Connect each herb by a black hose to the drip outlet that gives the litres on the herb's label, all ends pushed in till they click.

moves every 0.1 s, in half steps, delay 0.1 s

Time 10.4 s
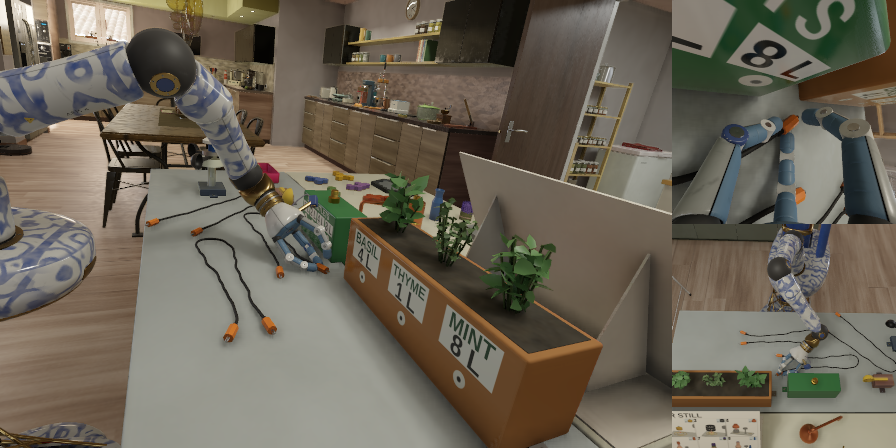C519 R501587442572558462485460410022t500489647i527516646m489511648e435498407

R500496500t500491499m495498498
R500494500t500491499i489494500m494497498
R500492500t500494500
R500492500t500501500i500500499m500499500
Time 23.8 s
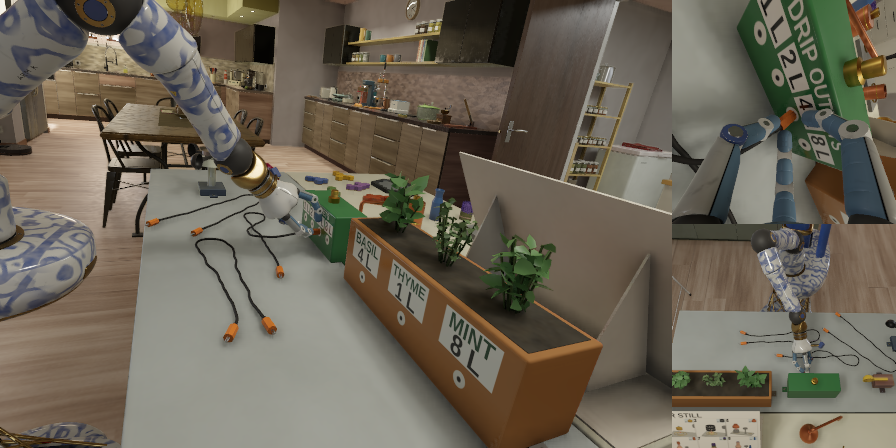C519 R493577464560567543577463448021t500486649i526517647m491505646e425479386

Ri510500500m507493495
Rt500508496i508500500m507495495
R500498498500500500500t500496497i482492500m493507502
R498498500t500495497i477491500m492509502
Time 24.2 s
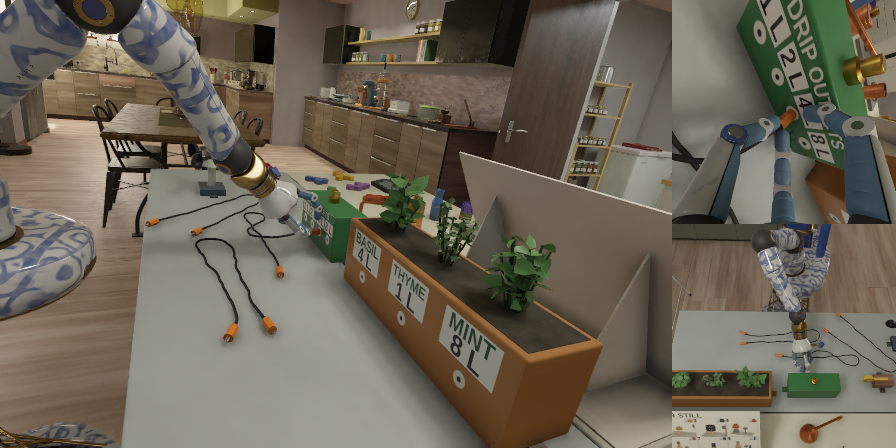C519 R493577464560567542577464448023t500486649i532514646m491503645e425479386

R490492497t500495497m491510502e497498490
R478480493500502500500t500497499i492497499m497503501e485484487
R473476488500514500500t500500501i501501500m500499500e476472505
R475480490500532500500i504502500
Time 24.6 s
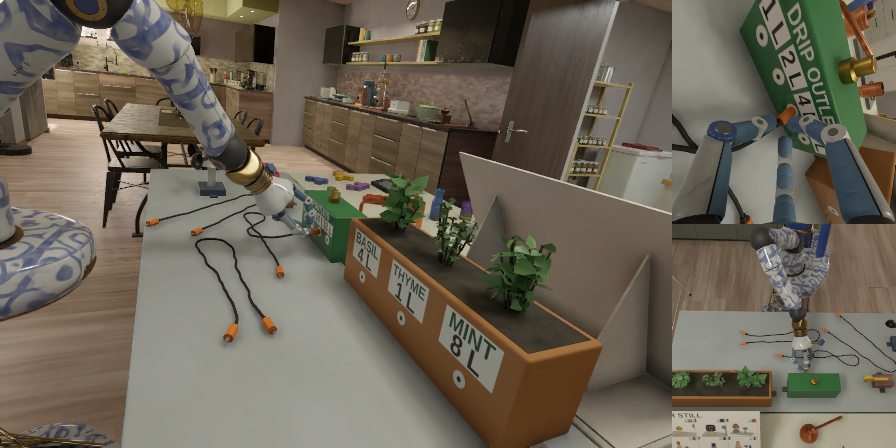C519 R490574463561567542576464447018t500481645i511507646m483511647e424478384

R480486493498548498500
R484486493498556498500m501499500
R485486491498560498500
R487486487498562498500e498500562
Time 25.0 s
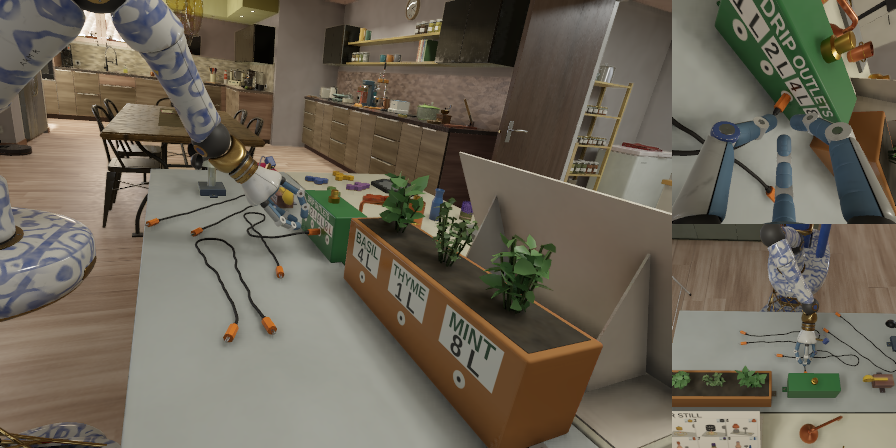C519 R486571460572566519554463424019t500482647i515509646m485509647e420473393

R489488485496560498500e505510556
R491490483496560500500
R491494481496560500500
R491496481498562498500
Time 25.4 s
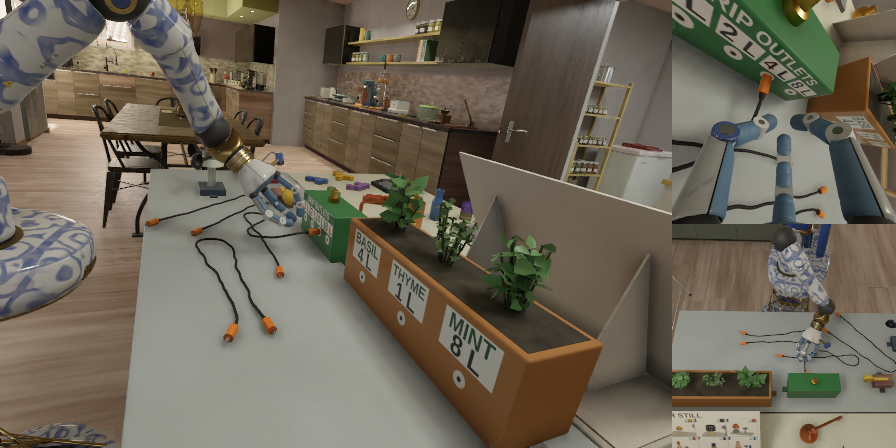C519 R484568456574565486517461409019t500482647i515509646m485509647e420474405

R491500481498562498500
R493502482496562498500
R493504482496560498500
R493508482496560498500e524550540
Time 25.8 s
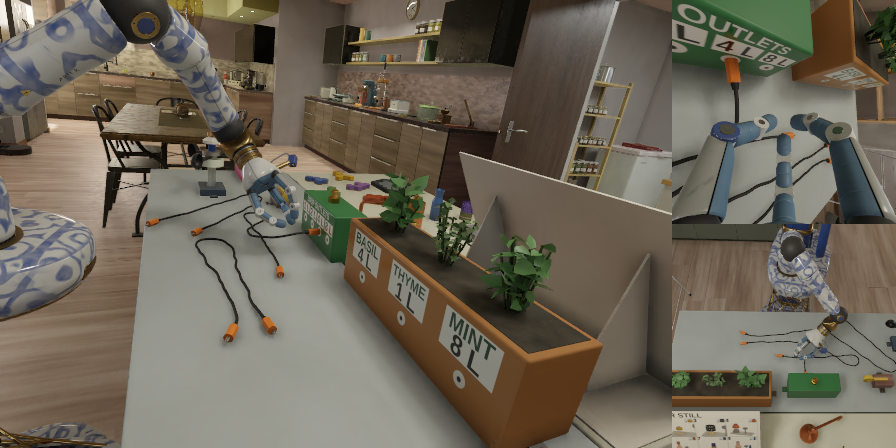C519 R482568452563564455477461411019t500482647i515509646m485509647e422480415

R493510480498560498500
R497514482498560498500
R497514484498558498500
R497514486498554498500
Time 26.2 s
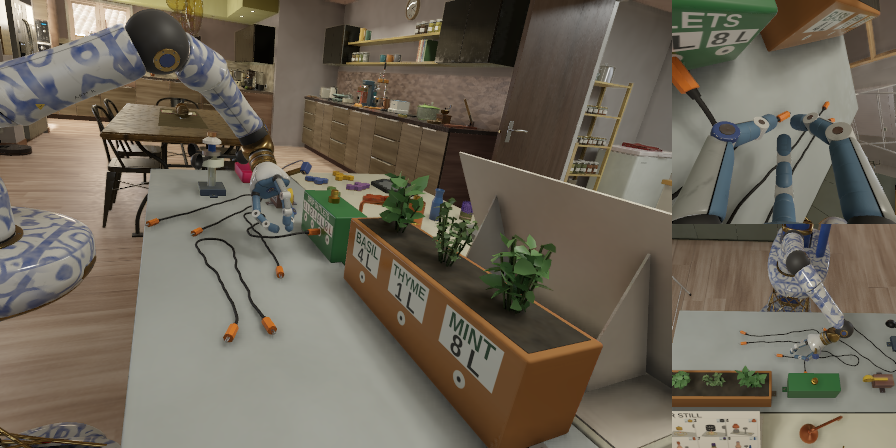C519 R481570447539563433441461429019t500482647i515509646m485509647e427490423

R497516484498540498500
R495518484498522498500
R495514486498508500500
hold
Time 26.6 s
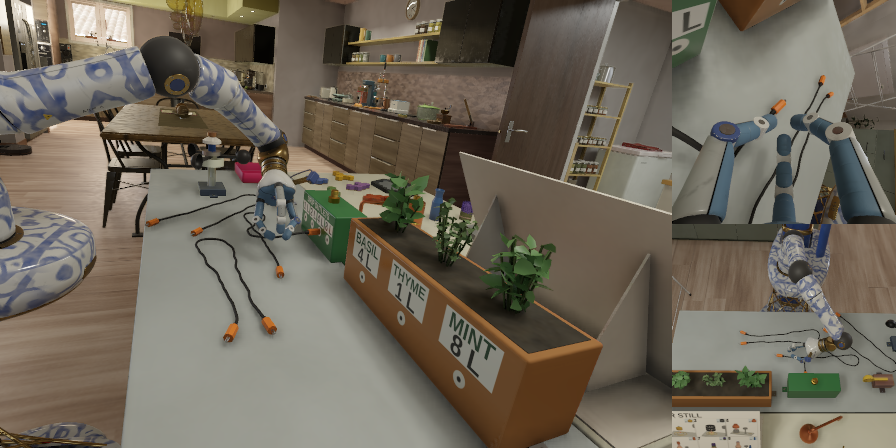C519 R479574444522562425425461446019t500482647i515509646m485509647e429499428

hold
R500500500500500500500
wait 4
R502498500
hold
hold
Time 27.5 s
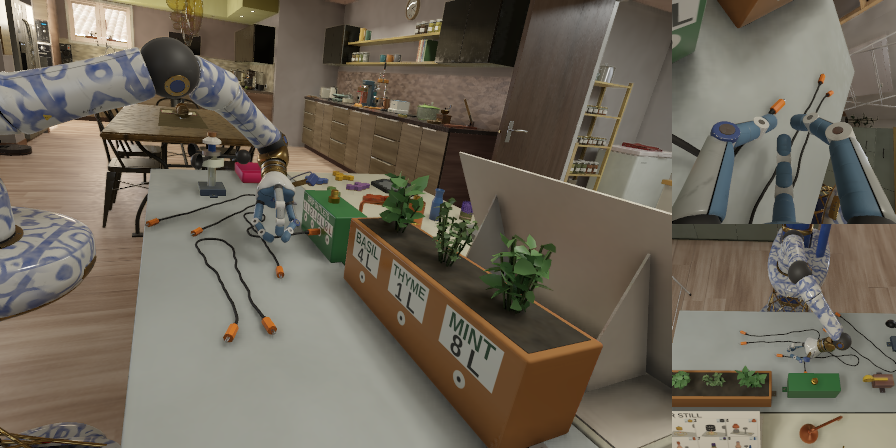C519 R479574443521562424425461447019t500482647i515509646m485509647e430499427

hold
R509514485500502500500
R518526471500504500500
R518536465500504500500
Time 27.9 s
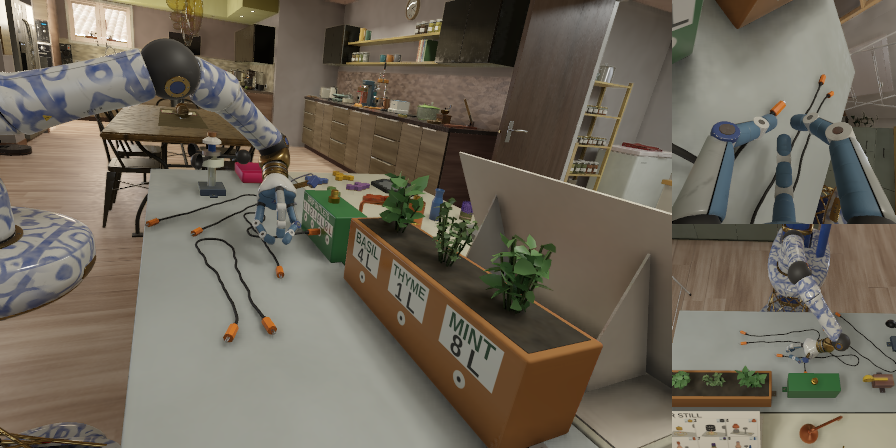C519 R480576441521562424425461447019t500482647i515509646m485509647e430500427

R512538469500504498500
R506538474500504498500
R501534482500504500500
R497524490
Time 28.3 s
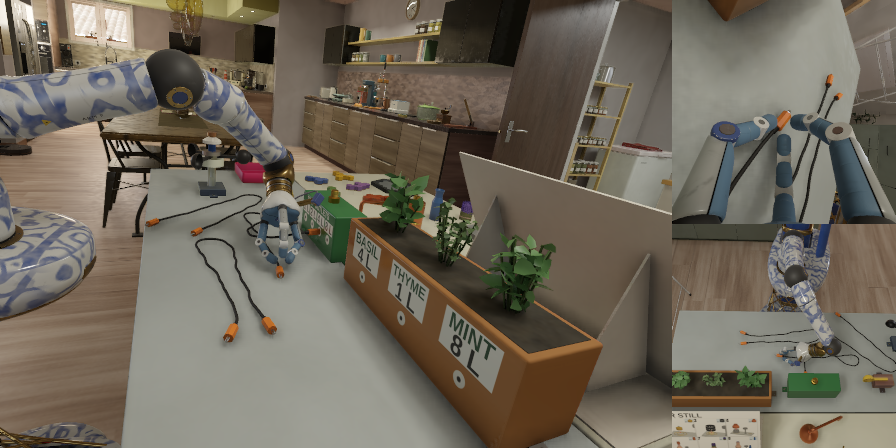C519 R483584435519562423423461450019t500482647i515509646m485509647e433504424

R496516494
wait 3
R500502498
R500504498
hold
hold
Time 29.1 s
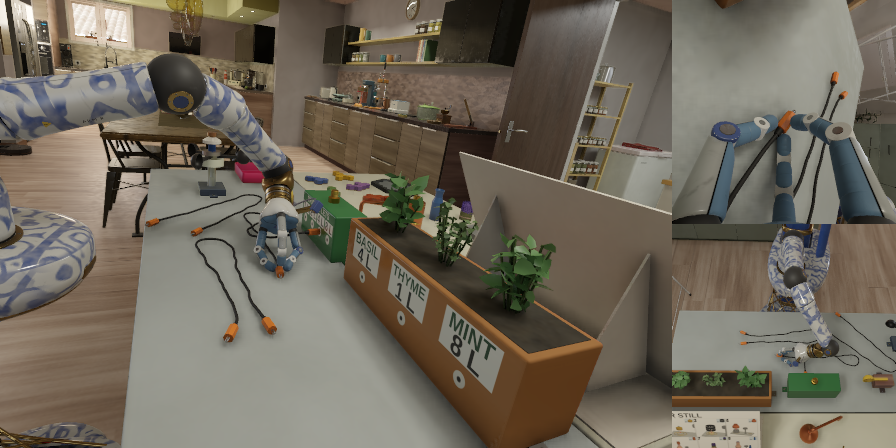C519 R482587434518562423423461450018t500483646i515509646m485509647e433506424

Ri509505500m508495499
Rt500514498i508505500m511493496
Ri509505500m512493496
Ri508505500m513492493
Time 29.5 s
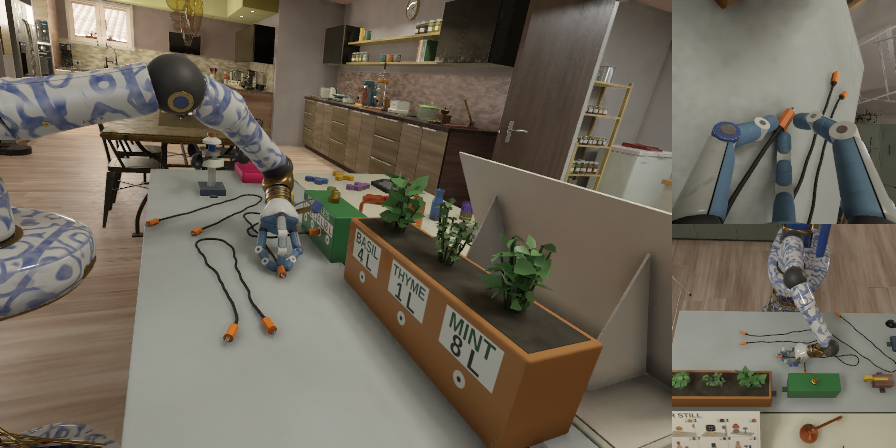C519 R482587434518562423423461450018t500484646i518510646m488507646e433506424

Ri506503500m513489491
hold
Rm511488491
Rm510488492
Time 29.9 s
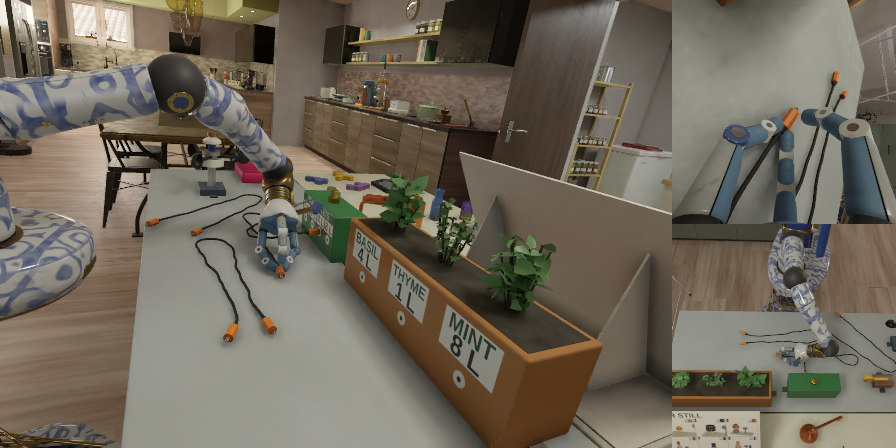C519 R482587434518562423423461450019t500490647i527515646m492509646e434506424

hold
Rt500508496m509488493
hold
hold
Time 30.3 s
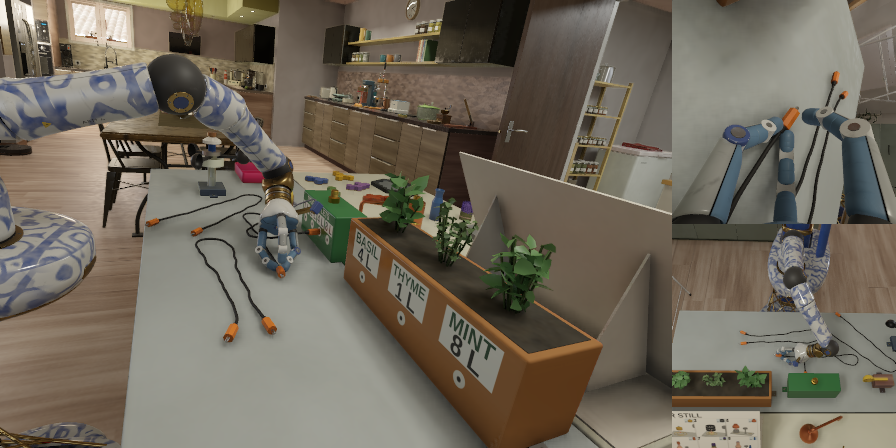C519 R482587434518562423423461450019t500490647i528516646m493508646e434506424

R500488496500494500500
R502474492500486500500
R505460486502470500500
R505456482502456502500
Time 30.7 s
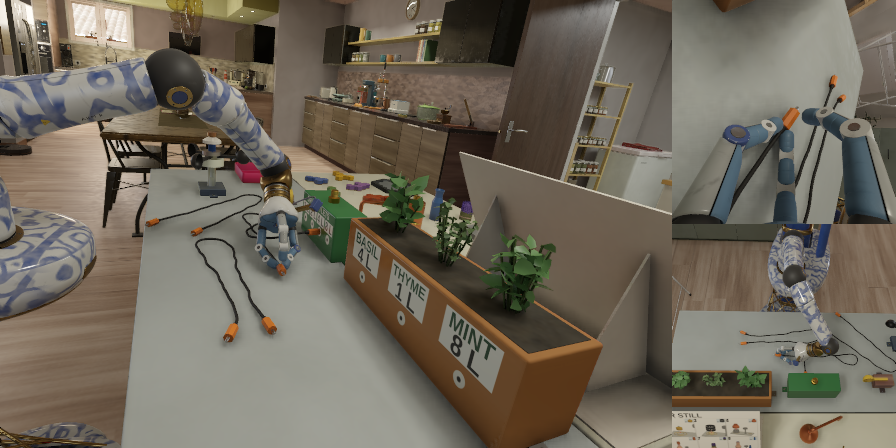C519 R483585433522562424425461447019t500490647i528516646m493508646e433502422

R506456474502448502500e478420441
R510458469502444502500
R514464461502444502500
R517472455502444502500
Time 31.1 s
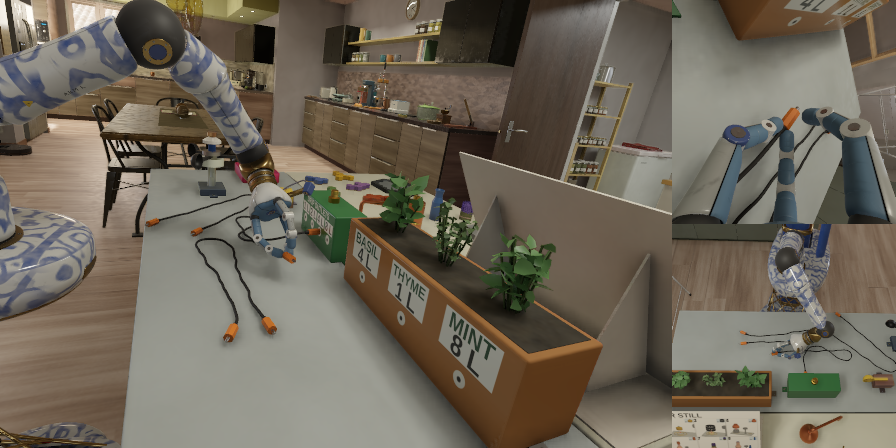C519 R485576428546563437449461424019t500490647i528516646m493508646e428486411

R519482453502444502500
R519488449502444502500
R521492449502444502500
R523498449502444502500
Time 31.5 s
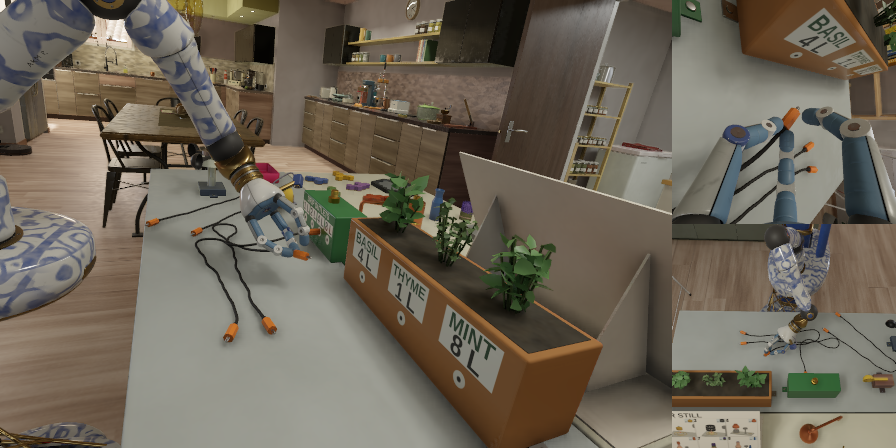C519 R489572421564564457479460411019t500490647i528516646m493508646e420473397

R527502452504444502500e467480420
R533506456504444502500e475494414
R540510462504442502500
R544514473502444500500
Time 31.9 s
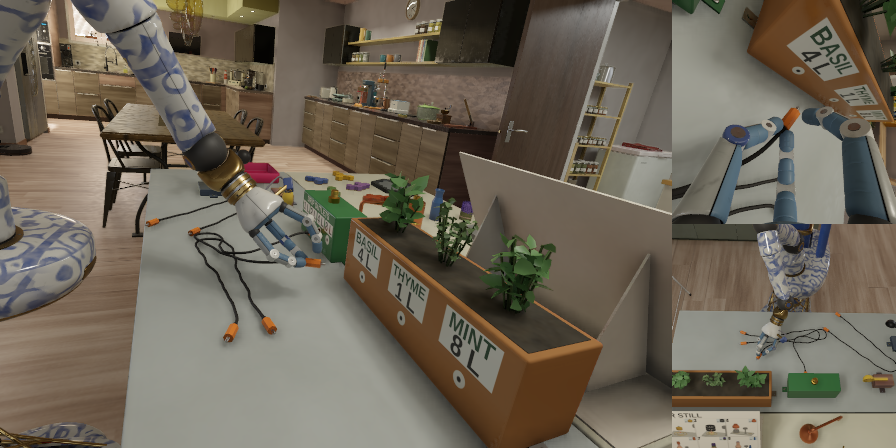C519 R495572410575566490522461410019t500490647i528516646m493508646e413468381

R545518485502446500500
R542520495504452500500
R536518502502468500500
R530514504502484498500
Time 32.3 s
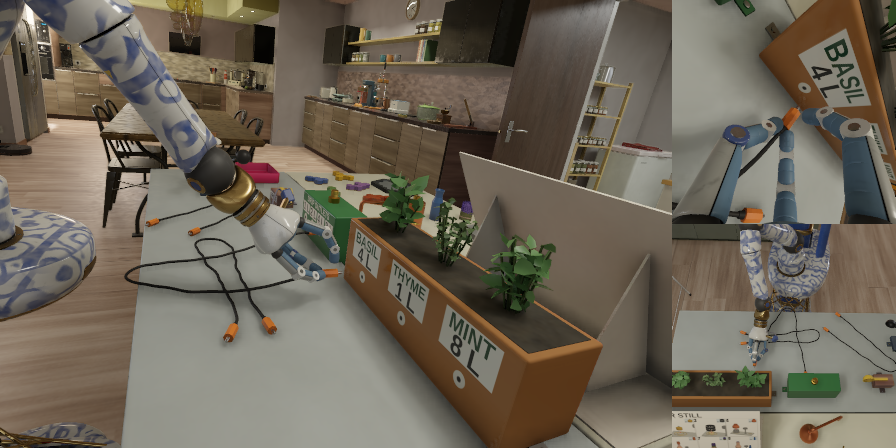C519 R502576407573567516552462423019t500490647i528516646m493508646e413474365

R518508505
hold
hold
R502498500500500500500
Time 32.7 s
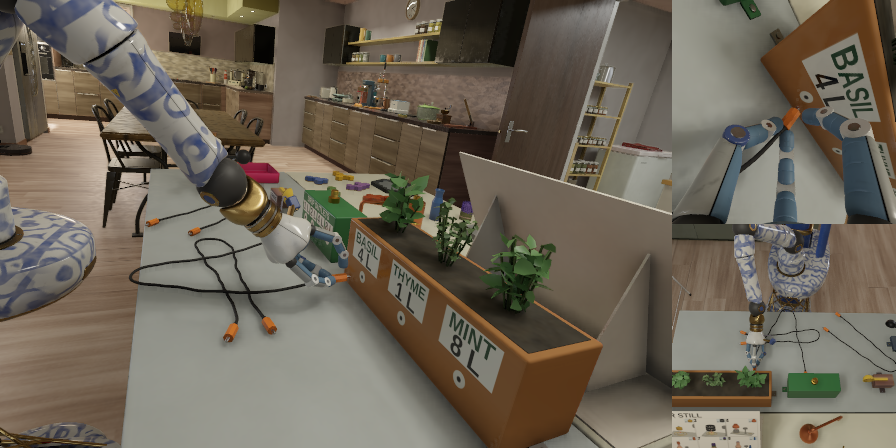C519 R506579408570567524560463429019t500490647i528516646m493508646e416478361

hold
hold
R500500500
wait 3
R508498504500500502500
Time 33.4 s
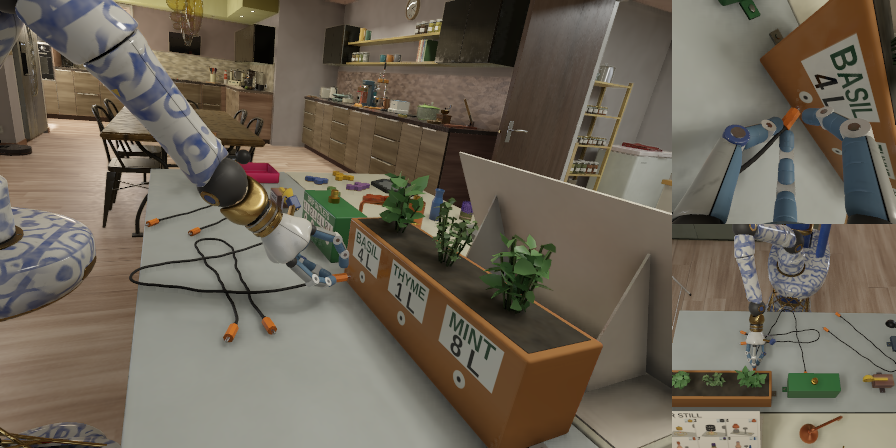C519 R506579408570567524560463429019t500490647i528516646m493508646e416478361

R517496509498500506500
R523496511498500506500
R521498509498498506500
R518504503
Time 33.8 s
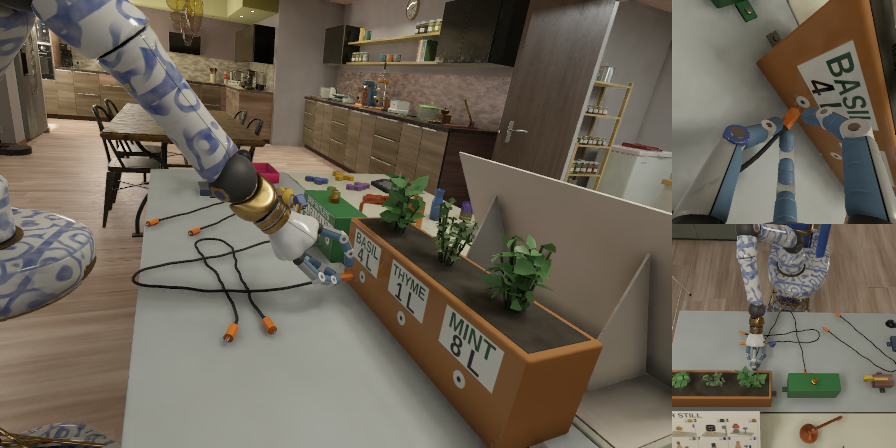C519 R509578410569568524561463430019t500490647i528516646m493508646e417477366

R514506501
R512506501
R510502501
R512498503
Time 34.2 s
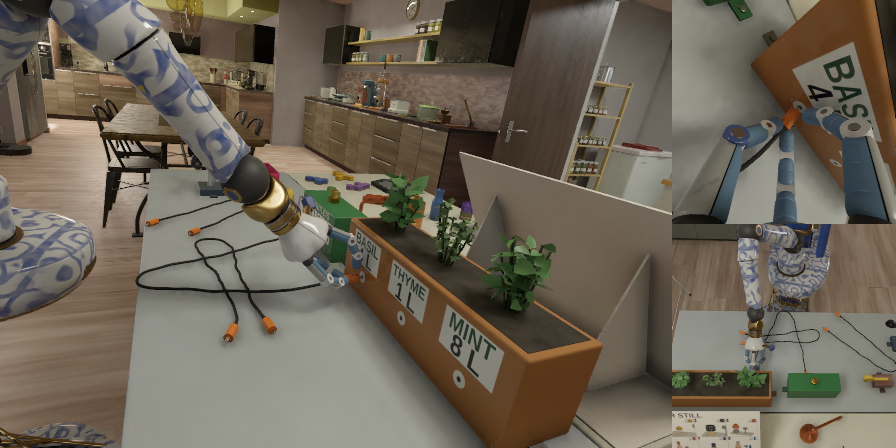C519 R512579410567570524562464430019t500490647i528516646m493508646e419478369

R514496505
R512496505
hold
hold
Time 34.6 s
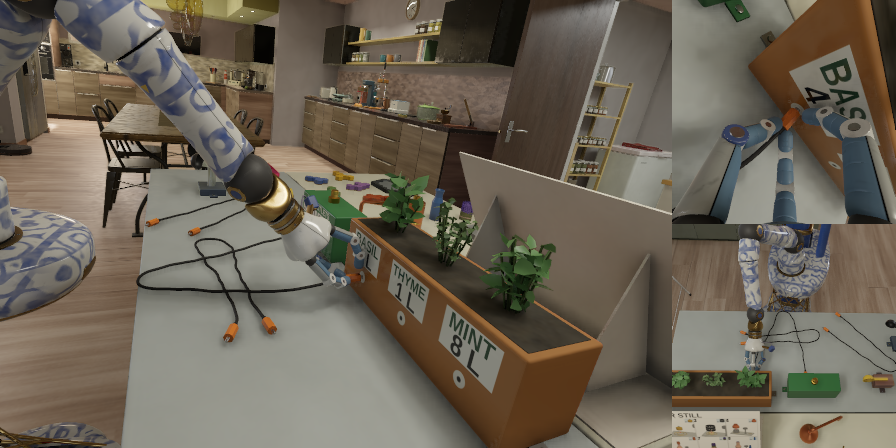C519 R513578411567570524562465430020t500489647i528516646m492507646e420478370

R508500502
hold
R514500505m510490493
R518500505
R522500505
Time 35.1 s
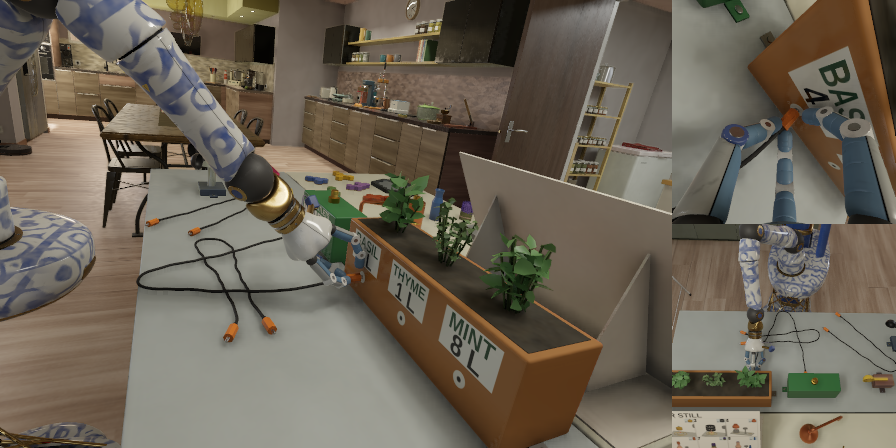C519 R514578411567570524562465430020t500488648i528516646m491506646e420478371

R524498505500502498500
R526498506
R524500505i502502501
Ri505504502
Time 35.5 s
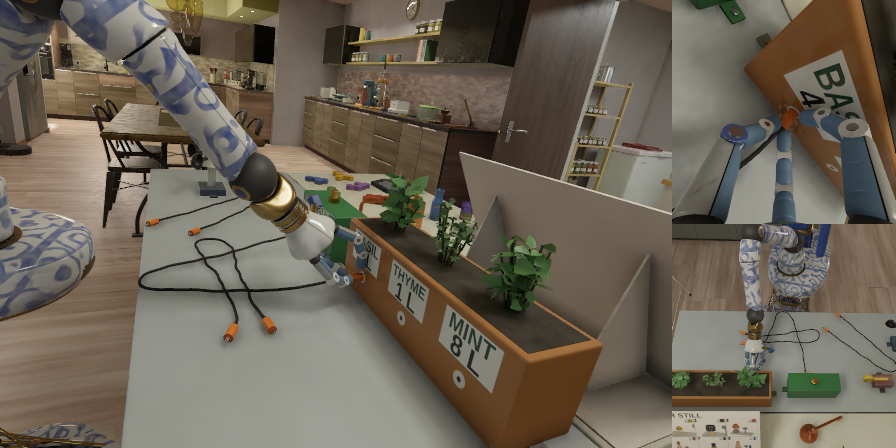C519 R515578411567570524562465430018t500488648i525514646m491505646e420478372

Ri507507503
Ri509509503
Ri511511503
R520502505
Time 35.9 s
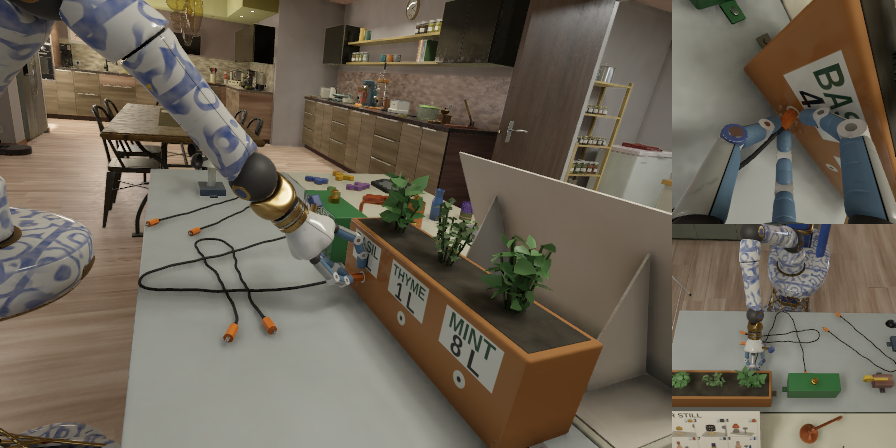C519 R515578411567570524562464430019t500488648i526514647m491505646e420478372

R512502503
R502502500
R496500500
R492500498i502500499
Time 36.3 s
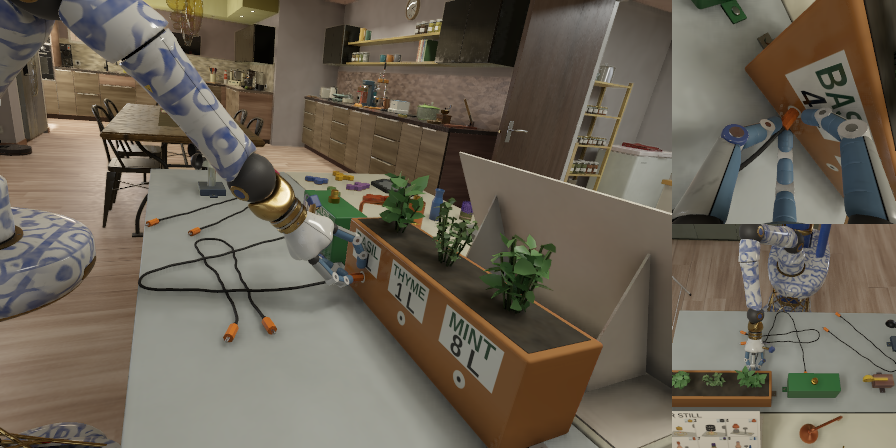C519 R515578411567570524562464430019t500489647i527516647m492507646e420478371

Ri502499498m509489493
Ri501497497
Ri500498498m508488493
Ri499500500
Rt500494499i486493502m491501501
